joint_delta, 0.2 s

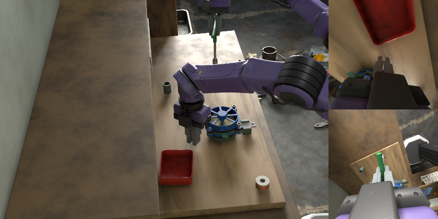R joints 107 67 103 102 -8 -157 -153, 452 -339 215, 0 0 -100, -99 17 0, 11. L joints 128 -6 39 73 -9 -75 121, 537 -16 46, 0 0 -100, 82 -57 0, 9. Torso joints 607. Base. Camera 538 1027 982, 6 -78 -62, -100 -1 -7

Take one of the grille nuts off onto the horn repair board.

R502500499500502499501489 L492497492507490523494491 B500500500
